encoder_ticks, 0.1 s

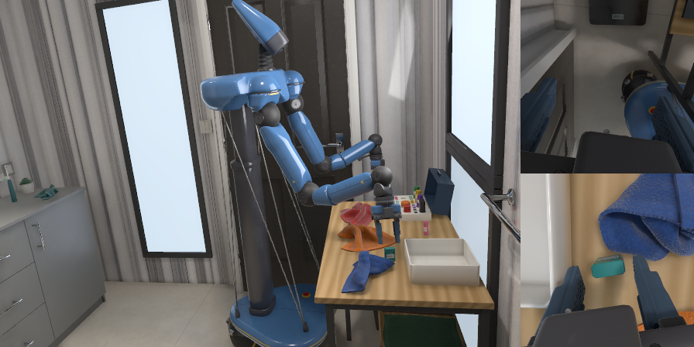R joints 18 23 92 -17 -102 51, 556 -434 79, 9 -33 -94, -96 -28 0, 49. L joints 32 16 96 0 -112 -32, 458 449 36, 0 0 -100, 0 -100 0, 94. Torso joints 649. Base. Camera 625 -1838 712, -34 91 -25, 94 32 -11
2250,2305,3092,1857,883,2623,49,2408,2231,3140,2048,773,1688,94,649,0,0,2048

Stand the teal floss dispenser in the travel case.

2251,2298,3068,1859,912,2631,49,2408,2231,3139,2048,773,1688,94,649,0,0,2048
